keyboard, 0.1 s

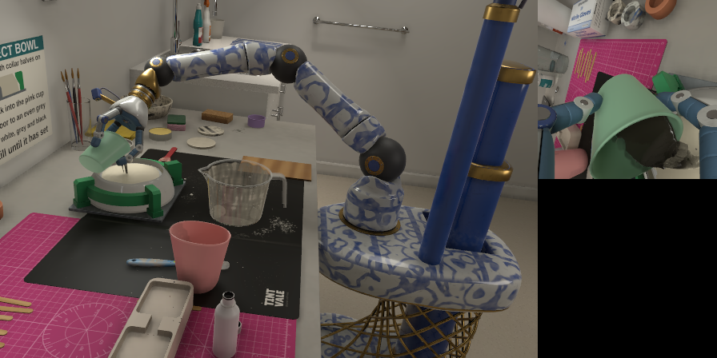R -334 407 966, -34 61 -71, 25 79 56, 62, tips 0 -37 146, 34 21 146, -35 19 146. Base. Camera 549, 4 41 91, 99 -10 0

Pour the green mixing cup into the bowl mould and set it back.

> d3 w2 k1 x15
